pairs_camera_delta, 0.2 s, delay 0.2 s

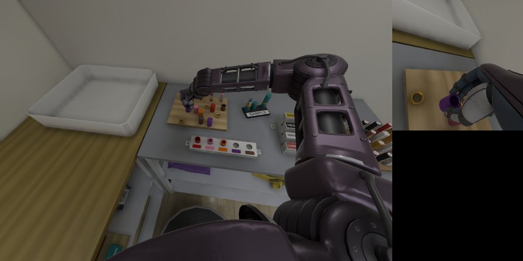R -36 -107 615, 0 58 82, -59 -66 46, 17, tips 13 22 104, 20 53 105, 5 51 105, -8 34 50, -18 33 45. Head -14 54. Camera 529, 0 -58 -81

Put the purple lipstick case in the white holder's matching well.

position x=+81 y=+48 z=-41 rotation rx=-0.6 ry=-3.4 rz=-5.2 grip=-15 thumb thumb_x=+1 thumb_y=+13 thumb_z=-3 index index_x=-1 index_y=-7 index_z=-2 middle middle_x=+0 middle_y=-6 middle_z=-3 ring ring_x=+0 ring_y=+2 ring_z=-3 little little_x=+0 little_y=+1 little_z=-2
